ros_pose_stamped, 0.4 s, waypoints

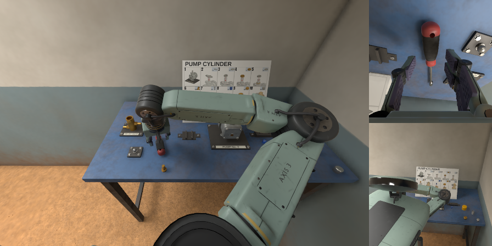R 554 233 62, 29 19 -94, -54 84 0, 54. Base. Camera 235 24 493, 70 21 -69, 29 -96 0
pose: {position: {x: 0.5543, y: 0.2332, z: 0.0622}, orientation: {x: -0.278, y: 0.944, z: 0.050, w: 0.169}}
gripper: {position: 0.0543}
base: {forward: 0.0000, left: 0.0000, turn_left: 0.000}

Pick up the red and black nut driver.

pose: {position: {x: 0.5534, y: 0.2328, z: 0.0273}, orientation: {x: -0.278, y: 0.944, z: 0.050, w: 0.168}}
